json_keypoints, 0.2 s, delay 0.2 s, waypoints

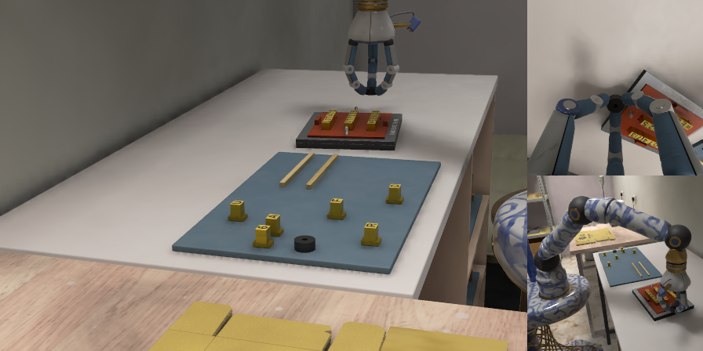R 496 -371 62, 1 0 -100, -14 99 0, 20, tips 0 -18 146, 16 9 146, -15 9 146. Base. Camera 165 1185 395, 32 -90 -31, -94 -33 -3
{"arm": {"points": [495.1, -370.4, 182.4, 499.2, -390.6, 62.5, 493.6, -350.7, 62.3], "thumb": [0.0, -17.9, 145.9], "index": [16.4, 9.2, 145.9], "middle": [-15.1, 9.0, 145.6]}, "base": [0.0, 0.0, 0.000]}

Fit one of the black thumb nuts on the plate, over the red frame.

{"arm": {"points": [507.8, -329.9, 194.2, 513.6, -341.5, 74.2, 503.0, -317.8, 74.2], "thumb": [0.0, -9.0, 141.9], "index": [5.3, 3.3, 140.8], "middle": [-4.5, 3.0, 139.9]}, "base": [0.0, 0.1, 0.000]}
